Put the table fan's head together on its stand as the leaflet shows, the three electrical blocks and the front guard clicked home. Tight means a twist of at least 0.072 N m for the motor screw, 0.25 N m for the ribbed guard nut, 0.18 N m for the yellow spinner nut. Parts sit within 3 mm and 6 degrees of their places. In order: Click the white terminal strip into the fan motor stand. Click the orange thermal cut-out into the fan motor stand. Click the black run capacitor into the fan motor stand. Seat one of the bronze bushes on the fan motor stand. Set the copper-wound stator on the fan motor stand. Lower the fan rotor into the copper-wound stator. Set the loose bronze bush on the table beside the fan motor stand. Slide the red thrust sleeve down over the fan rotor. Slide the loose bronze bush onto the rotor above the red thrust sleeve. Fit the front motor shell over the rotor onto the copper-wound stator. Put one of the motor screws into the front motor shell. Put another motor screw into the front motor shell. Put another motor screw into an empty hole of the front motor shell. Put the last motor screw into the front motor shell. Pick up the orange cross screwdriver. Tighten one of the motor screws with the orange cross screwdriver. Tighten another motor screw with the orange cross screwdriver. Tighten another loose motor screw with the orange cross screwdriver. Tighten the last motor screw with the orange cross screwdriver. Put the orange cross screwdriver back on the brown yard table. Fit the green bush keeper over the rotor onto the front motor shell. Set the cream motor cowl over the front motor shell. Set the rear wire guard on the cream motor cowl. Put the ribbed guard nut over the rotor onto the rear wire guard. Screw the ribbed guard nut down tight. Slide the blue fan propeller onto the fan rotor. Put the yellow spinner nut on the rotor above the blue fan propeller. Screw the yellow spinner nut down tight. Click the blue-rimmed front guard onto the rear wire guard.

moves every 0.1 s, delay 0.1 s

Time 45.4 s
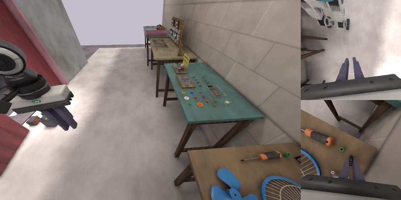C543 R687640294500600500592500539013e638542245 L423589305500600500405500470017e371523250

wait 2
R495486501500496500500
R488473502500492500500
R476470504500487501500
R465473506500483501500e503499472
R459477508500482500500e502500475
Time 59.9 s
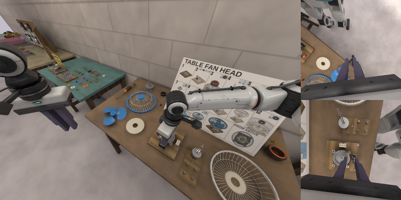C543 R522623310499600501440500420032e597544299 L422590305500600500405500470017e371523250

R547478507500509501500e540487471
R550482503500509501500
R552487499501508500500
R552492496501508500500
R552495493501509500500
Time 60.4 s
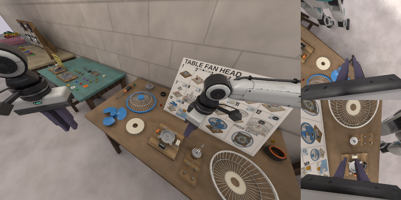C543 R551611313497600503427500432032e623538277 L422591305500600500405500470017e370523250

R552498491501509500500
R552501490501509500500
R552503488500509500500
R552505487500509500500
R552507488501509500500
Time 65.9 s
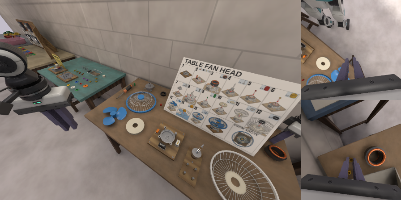C543 R675640318500600500412500452015e631547262 L422590305500600500405500470017e370523250

R487469481500488500500
R479474472500486500500
R472478468500485501500
R466480467499484501500
R460481471499483501500
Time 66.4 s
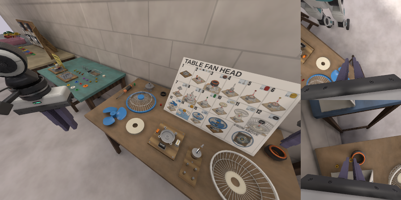C543 R663626304501600501428501431015e639541235 L422590305500600500405500470017e370523250

R455483476499483501500e499505463
R451487484499483501500e498506474
R448490493499482501500
R446493500499482502500
R446495506499483502500
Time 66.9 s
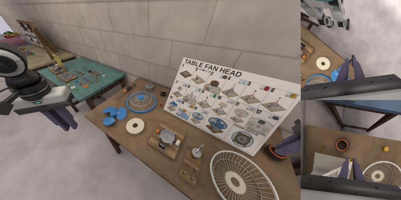C543 R640620297501600501451502413015e639543222 L422590305500600500405500470017e370523250

R447497511499483501500
R448499514499483501500
R448501515499483501500
R449501516500483501500
R449502517500483501500
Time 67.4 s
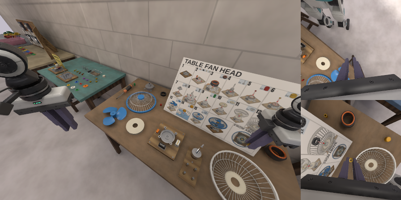C543 R611619303501600500481500402015e639541233 L422590305500600500405500470017e370523250

R449502516500483500500
R449502516500483500500e491493543 Le500500500
R449502516501484501500e487492544
R450502516501484501500
R449503514500483501500
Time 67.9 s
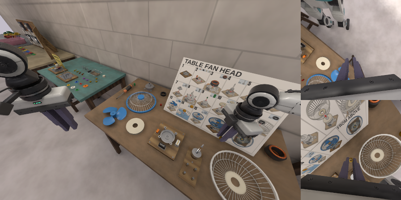C543 R584620312501600500512500401015e635538256 L422590305500600500405500470017e371523250

R448503513500483501500
R448502511500483501500
R448502510500483500500e469496542
R448502509500483500500e466496540
R448501508501483501500e465499535
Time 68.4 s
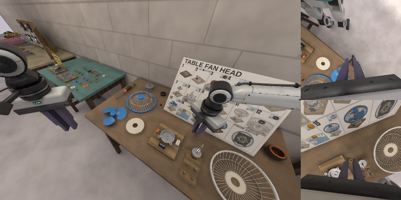C543 R555621318501600500544499410015e620536280 L422590305500600500405500470017e370523250

R448502506501484501500e463501532
R449504505500484501500e459503530
R451508505500484501500
R463514503500487500500
R478517502501490500500
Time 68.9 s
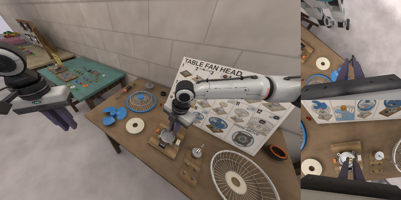C543 R528623320501600500569499427015e599537297 L422590305500600500405500470017e371523250

R491514501501494501500
hold
R500501500
R500500500
hold
hold
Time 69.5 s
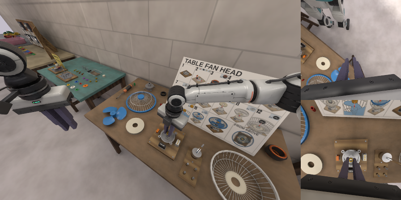C543 R524628321500600500574500433015e593540300 L422590305500600500405500470017e370523250

hold
R500506499
R500513498
R500517499
R500517500
R500514500
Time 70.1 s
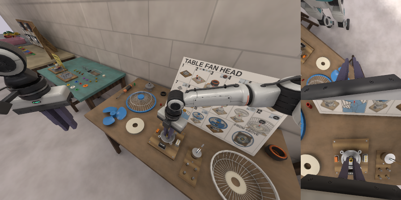C543 R524634320500600500574500432015e593543300 L422590305500600500405500470017e370523250

R500510500
R500505500
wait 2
R500502500
R500501500500500500511
hold
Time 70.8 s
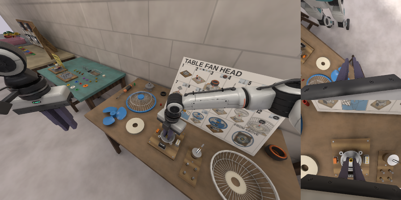C543 R524637320500600500574500432015e592545301 L422590305500600500405500470017e370523250

hold
hold
hold
hold
R503485500500502500540
R509471500500505500540e510483496
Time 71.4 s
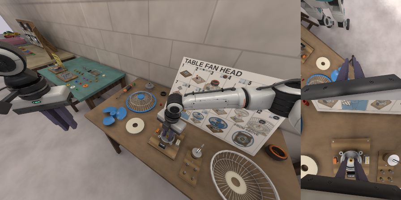C543 R524637320500600500574500432026e592545301 L422590305500600500405500470017e370523250

R524466498499510500540e524479489
R545457497499516499540e540475478
R500500495501499500500e498501501 L502497495e500500500 B500500500
R469527499500491502475
R481516501 L496504504
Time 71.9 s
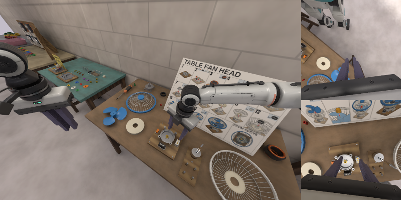C542 R529630321496600503567505426071e599541298 L422590305500600501404500470017e369524252

R500498501 L499500500
hold
hold
hold
R499500500
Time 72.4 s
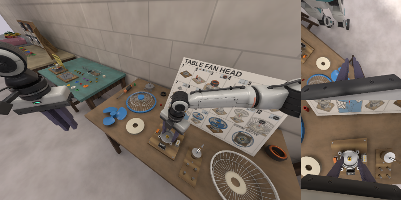C543 R525633320497600501570503429045e596543299 L422590305500600500405500470017e370523250

R501496500500501500500
R507485501500504500500
R517474503500508500540
R533474505500512500540
R546480505500514500540
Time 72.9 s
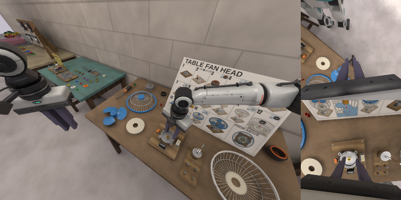C543 R529627320497600501565503424041e600540297 L423590305500600500405500470017e371523250

R553486502500515500539
R554490497499515499500e538493466
R554492491499515499500e534494464
R552494486500515499500e534497459
R552496481500515499500
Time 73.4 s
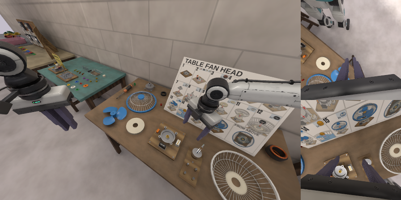C543 R556619320497600502542503409092e621536280 L422590305500600500405500470017e371523250

R552498479499515499500
R550499478499515499500
R549499476499515499500
R549500475499515499500
R549501474499514499500
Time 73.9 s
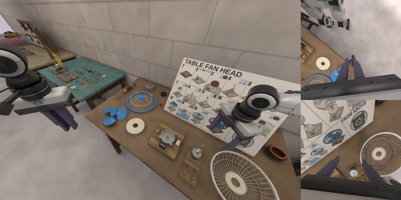C543 R584619309498600502514502401092e636539253 L422591305500600500405500470017e371523250

R549502474499514499500
R549502474500515499500e502508449
R550502475500515499500e499510452
R550503477499515500500e497508458
R551504479499515500500e495506466
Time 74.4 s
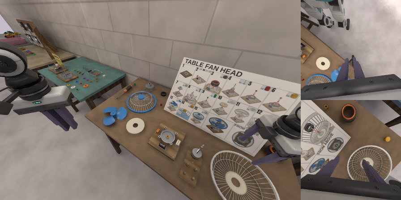C543 R614619294499600502484502401092e639543220 L422590305500600500405500470017e371523250

R552504482499515499500e495505474
R553503488499515499500
R554503495499515499500
R553503507500515499500
R549503519500514499500
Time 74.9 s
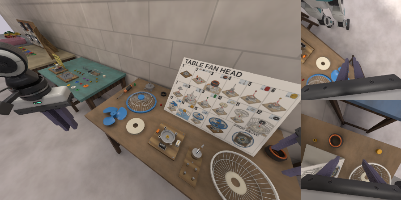C543 R643621288499600501456500410092e638544214 L422590305500600500405500470017e371523250

R542505529499512499500
R534509533500509499500
R521516524500505499500
R510519512
R503513505
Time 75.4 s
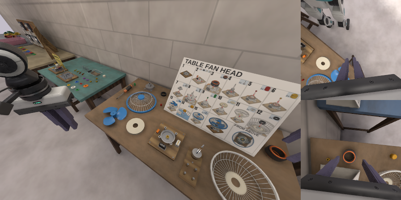C543 R661627300499600500441499419092e639542232 L422590305500600500405500470017e370523250

hold
hold
hold
hold
hold
hold
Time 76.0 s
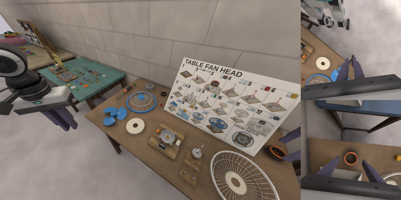C543 R661629301500600500442500419092e639542232 L422590305500600500405500470017e371523250

R499509500
R499517500
R499521500
R499520501
R500516500
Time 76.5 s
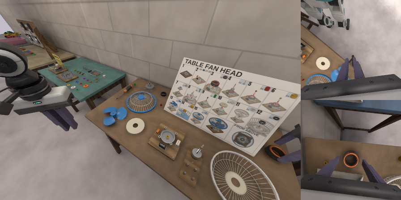C543 R661636301500600500442500419092e639542234 L422590305500600500405500470017e371523250

R500510500
R500505500
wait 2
R500500500500500500460
R500500500500500500460
R500500500500500500460
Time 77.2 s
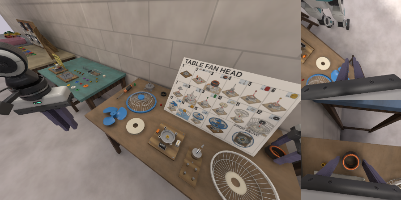C543 R661640302500600500442500419092e639542236 L422590305500600500405500470017e371523250

hold
R500500500500500500460
R501500500500500500490
R501500500500500500490
R500500500500500500490
R500500500
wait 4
R496486497500497500500
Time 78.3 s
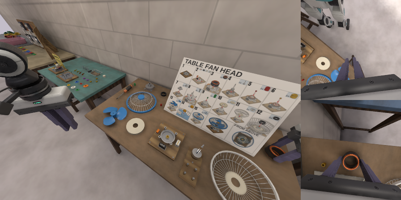C543 R661640301500600500442500419073e639542237 L422590305500600500405500470017e371523250

R490472493500493500500
R478469485501488500500e499505466
R465473477500485500500
R456479476500484500500
R451483481500483501500
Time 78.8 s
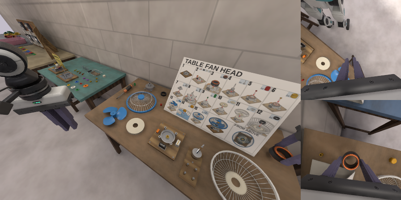C543 R652629295501600500456501410073e639543223 L422590305500600500405500470017e370523250

R448488489499483501500
R447490497499484501500e500500499
R446491506500484501500e502500509
R446493511500483501500e503499521
R447494515500483501500e503497532
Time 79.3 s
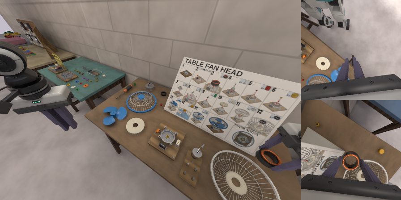C543 R625622290501600501485501401073e638543217 L422590305500600500405500470017e370523250

R448495517500483501500
R449496519500483501500
R449497521500484501500
R449497522500484500500
R450497522500484500500
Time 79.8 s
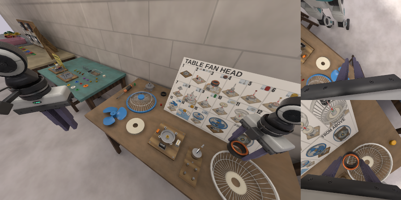C543 R596621299500600500517500401073e639540239 L422590305500600500405500470017e370523250

R450497521500484501500e484492553
R450497521500483501500e480490552
R450497520501483500500
R450497519501484500500
R448497517500484501500
